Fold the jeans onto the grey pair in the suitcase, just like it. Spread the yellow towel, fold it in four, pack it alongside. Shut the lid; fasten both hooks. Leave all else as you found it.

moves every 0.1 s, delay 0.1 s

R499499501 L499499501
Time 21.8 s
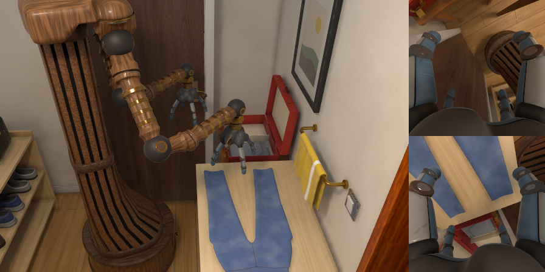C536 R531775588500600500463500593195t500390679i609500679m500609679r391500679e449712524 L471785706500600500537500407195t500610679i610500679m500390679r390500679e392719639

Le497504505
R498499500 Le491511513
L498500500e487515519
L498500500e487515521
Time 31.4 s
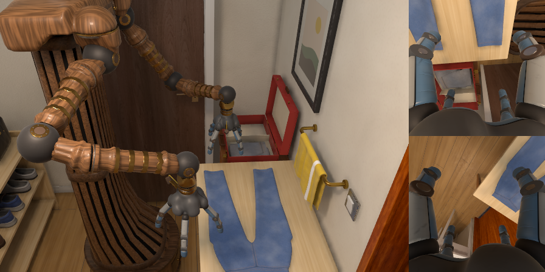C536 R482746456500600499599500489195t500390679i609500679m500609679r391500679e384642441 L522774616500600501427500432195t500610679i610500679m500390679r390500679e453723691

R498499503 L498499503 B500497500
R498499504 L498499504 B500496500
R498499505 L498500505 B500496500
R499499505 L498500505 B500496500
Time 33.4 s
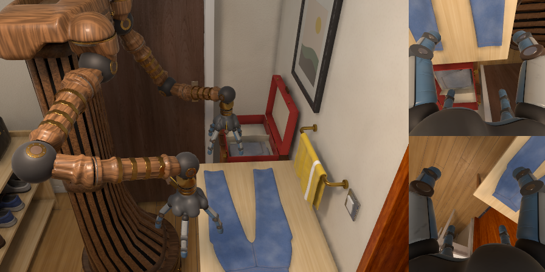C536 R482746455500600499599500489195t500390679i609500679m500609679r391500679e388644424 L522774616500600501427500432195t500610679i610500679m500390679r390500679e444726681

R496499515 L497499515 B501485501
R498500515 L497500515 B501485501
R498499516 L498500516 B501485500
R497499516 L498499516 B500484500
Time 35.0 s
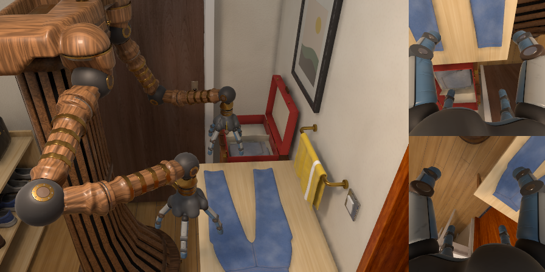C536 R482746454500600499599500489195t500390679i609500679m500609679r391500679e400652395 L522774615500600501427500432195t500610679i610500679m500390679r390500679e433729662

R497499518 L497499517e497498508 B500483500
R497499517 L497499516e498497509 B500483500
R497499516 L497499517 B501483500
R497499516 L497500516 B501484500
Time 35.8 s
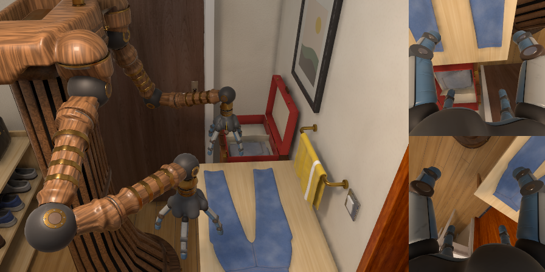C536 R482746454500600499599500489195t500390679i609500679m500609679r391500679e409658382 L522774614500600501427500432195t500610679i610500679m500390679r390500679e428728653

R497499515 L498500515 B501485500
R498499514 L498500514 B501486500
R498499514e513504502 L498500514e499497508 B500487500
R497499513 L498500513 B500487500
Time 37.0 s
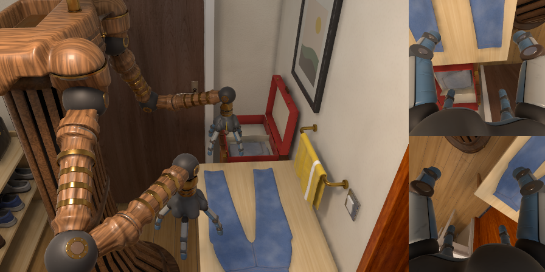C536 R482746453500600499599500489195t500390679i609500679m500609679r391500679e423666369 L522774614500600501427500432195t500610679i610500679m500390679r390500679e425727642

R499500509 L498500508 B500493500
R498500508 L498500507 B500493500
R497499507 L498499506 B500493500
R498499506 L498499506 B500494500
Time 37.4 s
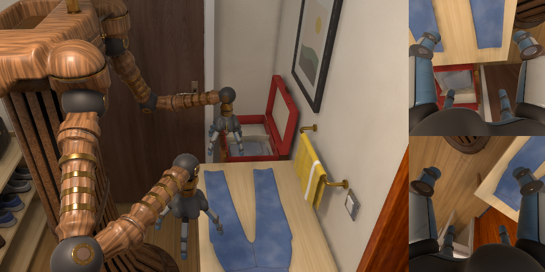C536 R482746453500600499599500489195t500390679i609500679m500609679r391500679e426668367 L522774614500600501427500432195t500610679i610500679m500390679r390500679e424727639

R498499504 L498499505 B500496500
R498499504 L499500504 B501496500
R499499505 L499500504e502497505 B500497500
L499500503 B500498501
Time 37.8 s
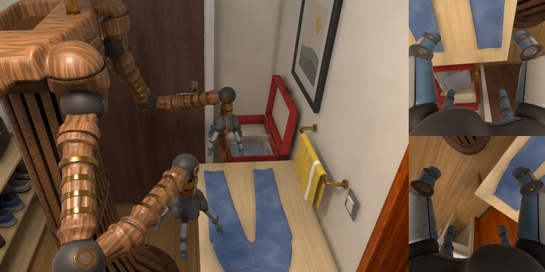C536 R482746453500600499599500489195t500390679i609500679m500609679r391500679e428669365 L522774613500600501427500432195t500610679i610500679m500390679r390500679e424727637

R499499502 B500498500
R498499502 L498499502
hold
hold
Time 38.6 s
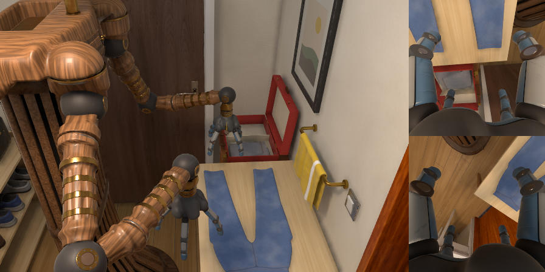C536 R482746453500600499599500489195t500390679i609500679m500609679r391500679e429669364 L522774613500600501427500432195t500610679i610500679m500390679r390500679e424726638

Li526500486r474500486
Li528500483r472500483
hold
Li511500491r489500491
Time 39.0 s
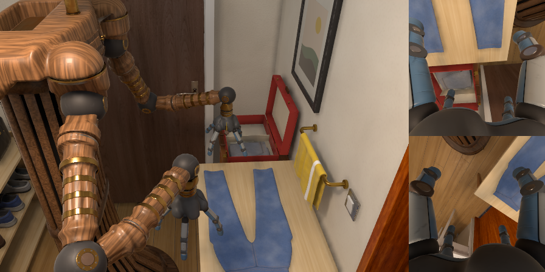C536 R482746453500600499599500489195t500390679i609500679m500609679r391500679e429669364 L522774613500600501427500432195t500610679i640500663m500390679r360500663e424726638

hold
Lr497500497
Li504500496r496500496
Ri506500498r494500498
Ri516500493r484500493
Ri524500488r476500488 Lr497500497
Ri528500482r472500482
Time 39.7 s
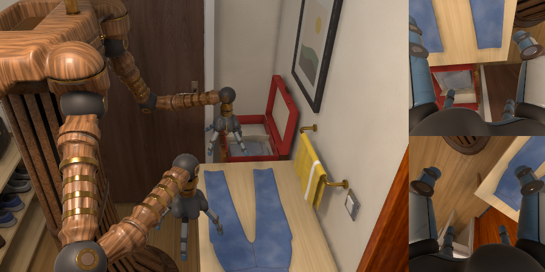C536 R482746453500600499599500489195t500390679i616500677m500609679r384500677e429669365 L522774613500600501427500432195t500610679i643500660m500390679r357500660e424726638

Ri519500487r481500487
Ri513500490r487500490 Lr497500497
hold
hold
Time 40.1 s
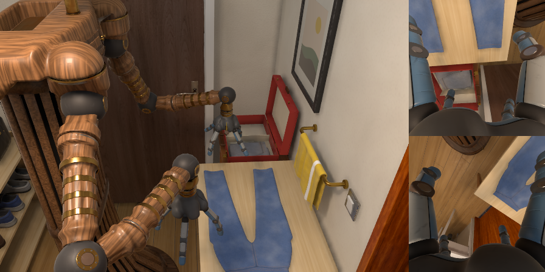C536 R482746453500600499599500489195t500390679i643500660m500609679r357500660e429669364 L522774613500600501427500432195t500610679i643500660m500390679r358500661e424726638

Lr497500497
R499504501e502505500 L499504500e502504500
R499512501e502513500 L499513500r497500497e502513500
R499520500e501521501 L499520501r497500497e501519500
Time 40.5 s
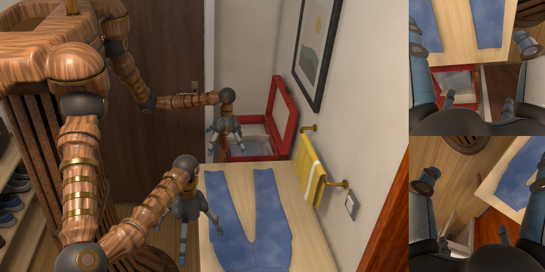C536 R482748453500600499599500489195t500390679i646500657m500609679r354500657e429670365 L522775613500600501427500432195t500610679i643500660m500390679r360500663e424727638

R499524500e500523501 L499524501r497500497e500521499
R499523501e501522501 L499523500r497500497e500520499
R499521501e502521501 L498521500r497500497e501519500
R498518500e502519500 L498518501r496500496e501519501
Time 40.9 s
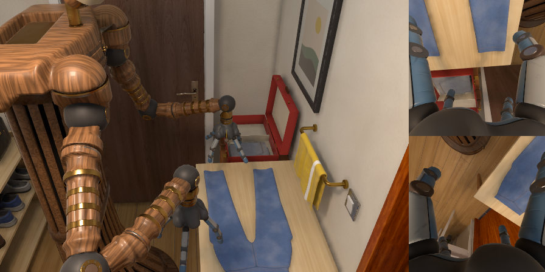C536 R482759453500600499599500489195t500390679i646500657m500609679r354500657e428679365 L522786613500600501427500432195t500610679i643500660m500390679r362500665e423736637

R498514500e502518499 L499515501e503519502
R499507501e503513500 L499508501r494500495e503513502
hold
hold
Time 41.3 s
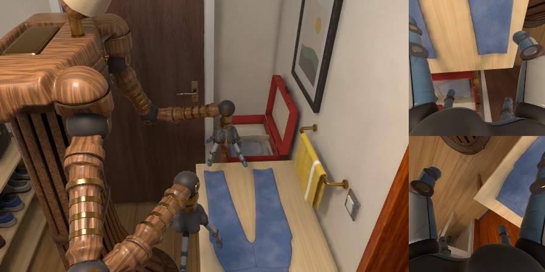C536 R482764453500600499599500489195t500390679i646500657m500609679r354500657e429687364 L522791613500600501427500432195t500610679i643500660m500390679r363500665e424744638

Lr495500496
Lr495500496
Rt500501500m500499500 Lt500499500i503500497m500501500r494500494
R500501501t500507500m500494500 L498500500500501500500t500493500m500507500
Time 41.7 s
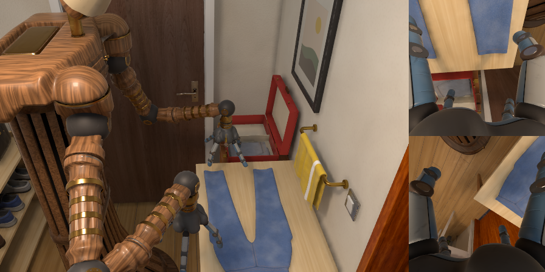C536 R482764453500600499599500489195t500390679i646500657m500609679r354500657e429687365 L522791613500600501427500432195t500610679i643500660m500390679r358500661e424743638

R501503502t500512500m500488500 L497500499t500488500m500512500
R503505503t500511500m500489500 L496501498500502500500t500489500m500511500
R504507504500499500500t500508500m500489500 L495502496500504500500t500492500m500511500r495500495
R505508504t500506500m500489500 L495503496500504500500t500494500m500511500
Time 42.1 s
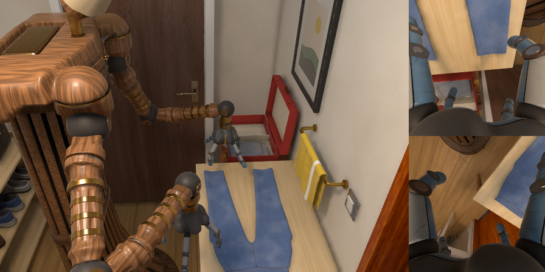C536 R483766454500600499599500489174t500403679i646500657m500597679r354500657e430688365 L521792612500600501425500434174t500597679i642500661m500403679r360500662e423744638

R505508504500499500500t500505500m500489500 L495503496500504500500t500495500m500511500
R505507505t500506500m500489500 L495503496500504500500t500494500m500511500
R505507505500499499500t500507500m500489500 L494503496499504500500t500493500m500511500
R504507504t500508500m500489500 L494502496499504500500t500492500m500511500
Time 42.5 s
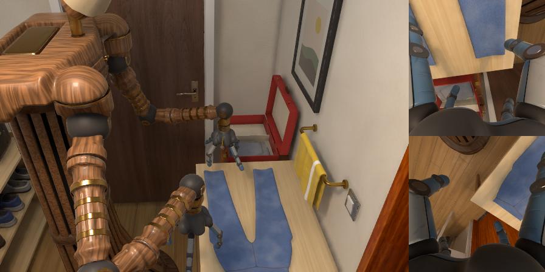C536 R486769456499600499600500491153t500411679i646500657m500583679r354500657e433690367 L519793610500600501421500439153t500589679i642500661m500416679r360500662e421744638

R504508504500499500500t500508500m500489500 L494502496500504500500t500492500m500511500
R505508505t500508500m500489500 L494502495500504500500t500492500m500512500
R505507505t500508500m500488500 L495502496500504500500t500492500m500512500
R505507504500499499500t500508500m500488500 L495503496500504500500t500492500m500512500
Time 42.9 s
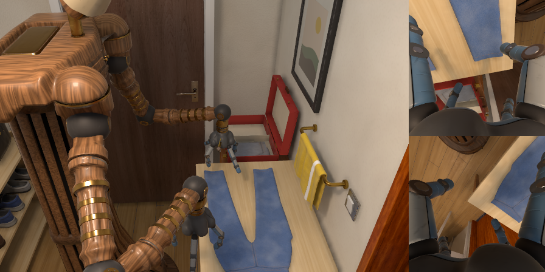C536 R489773457499600499600501492130t500421679i646500657m500570679r354500657e436692369 L517794608500600501417500444129t500579679i642500661m500430679r360500662e420744637

R505508504t500508500m500488500 L494503496500504500500t500492500m500512500
R505508505500499500500t500508500m500488500 L494502496500504500500t500492500m500512500
R505507505500499500500t500511500m500487500 L495502496500504500500t500489500m500512500
R505507504t500512500m500487500 L495503496499504500500t500488500m500513500
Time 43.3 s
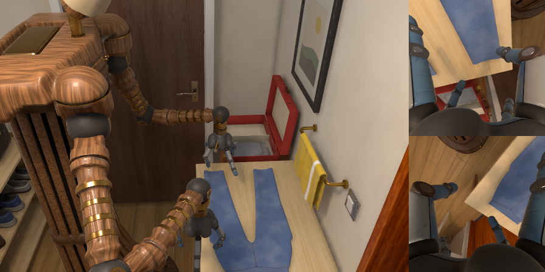C536 R492777459500600499600500494105t500431679i646500657m500556679r354500657e439695370 L515796606500600501414500449104t500569679i642500661m500445679r360500662e418744638

R504508504500499500500t500512500m500487500 L494503496499504500500t500488500m500513500
R505508504t500513500m500487500 L494502496500504500500t500487500m500513500
R505507504500499499500t500513499m500494499 L495502496500504500500t500487500m500507500
R505507504t500513499m500493499 L495502496500504500500t500487500m500506500
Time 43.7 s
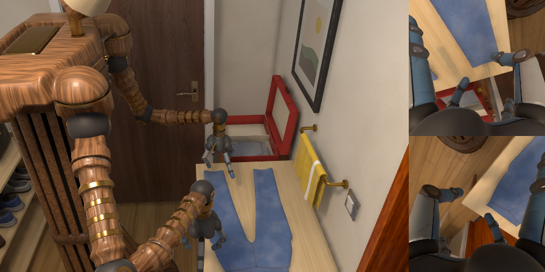C536 R494780461499600499600500495073t500448679i646500657m500540679r354500657e441697372 L513797604500600501411500455072t500552679i642500661m500460679r360500662e416744638

R505508505500499500500t500513500 L494502496500504500500t500487500m500504500
R505508505t500511500 L494503496500503500500t500498499m500504499
R505507505t500503499i499500501m500493498r501500501 L495503496500503500500t500493497i502500498m500513495r496500497
R505507504500499499500t500499500i499500500m500500501r501500500 L495502495499504500500t500495500i504500496m500501500r494500495
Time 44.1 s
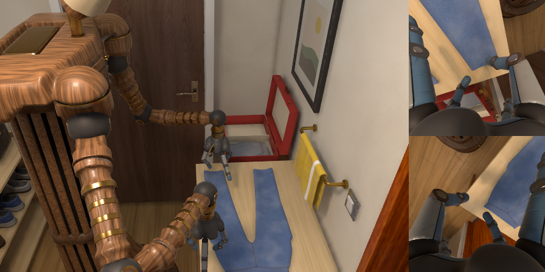C536 R497784463499600499600501496052t500463679i646500657m500535678r354500657e444699374 L511798602500600501408500460056t500541679i642500661m500465679r360500662e415744639

R505507504t500502499m500498499 L495502496499504500500t500494499i503500497m500506498r496500496
R505507504500499500500t500510497i497500503m500490496r503500502 L494502496500504500500t500489496i500500499m500513494r502500501
R505507505t500516494i494500505m500481491r504500503 L494502495500504500500t500499500i505500496m500496501r499500499
R505508505t500497502i498500502m500504502r501500501 L495502496500504500500t500502502i505500496
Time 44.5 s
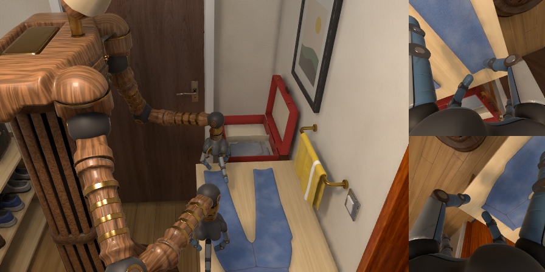C536 R500788464500600499600500498040t500469676i645500659m500528676r361500664e446701377 L509799600500600500406500466034t500530676i639500664m500477674r357500660e414744640

R505508504500499499500t500494504i502500498r494500495 L495503496500504500500i505500496
R505507504 L494503496500504500500i504500496r499500499
R504507504500499500500i508500493r495500496 L494502496500504500500
R504508504i505500496r495500496 L494502496499504500500i502500498
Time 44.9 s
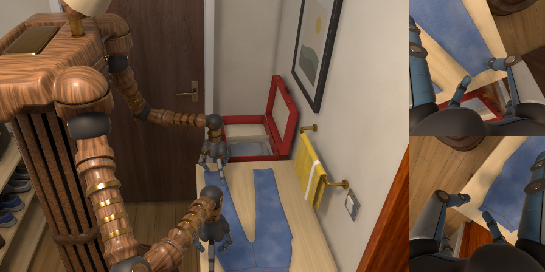C536 R502792466500600499600500499049t500465679i642500661m500534679r360500663e449703379 L507801598500600501404501472049t500534679i643500660m500466678r354500658e413743641

R505508504500499500500r495500496 L495502496499504500500
R505507504r496500496e508501504 L495503496500504500500
R505507505501499499500 L495503495500504500500i505500496
R505508505 L495502496500504500500
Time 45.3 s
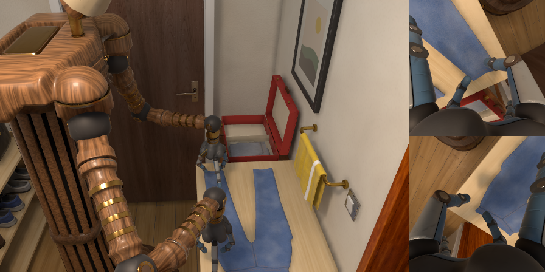C536 R505795468500600499600500500049t500465679i646500658m500534679r355500659e451704381 L505802596500600500402500478049t500535679i643500660m500466678r354500658e413743642

R505508504500499500500 L494502496500504500500i502500498
R505507504 L494502496500504500500
R505507504500499500500 L495502496500504500500
R505507504 L495502496500504500500
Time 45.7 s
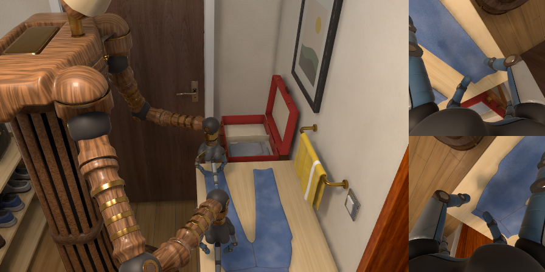C536 R508799470499600500600501502049t500465679i646500657m500534679r354500657e454706383 L504803594500600501401500484049t500535679i646500658m500466678r354500657e412742644

R505507504500499499500 L494502495499504500500
R505508505 L494502495499504500500
R504508505500499500500 L495503496500504500500
R504507503 L495503496500504500500
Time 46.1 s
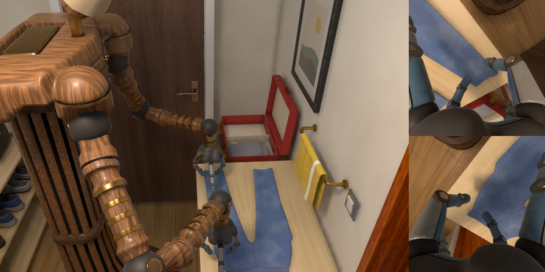C536 R510803472500600500600500503049t500465679i646500657m500534679r354500657e456708386 L501805592500600500400500490049t500535679i646500658m500466678r354500657e412741645

R505506503 L495502497500503500500
R504504503500499499500 L496501498500502500500
R502503502 L497501498500502500500
hold
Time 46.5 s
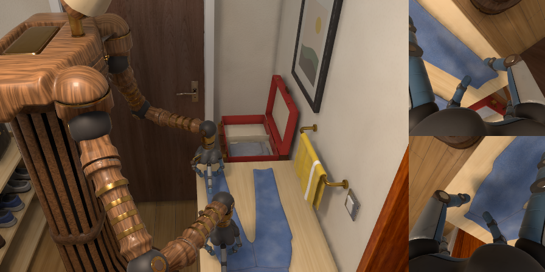C536 R513806473500600500600500504049t500465679i646500657m500534679r354500657e458709388 L500806590500600500400500495049t500535679i646500658m500466678r354500657e412741646

hold
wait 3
R499500499 L498499500
hold
hold
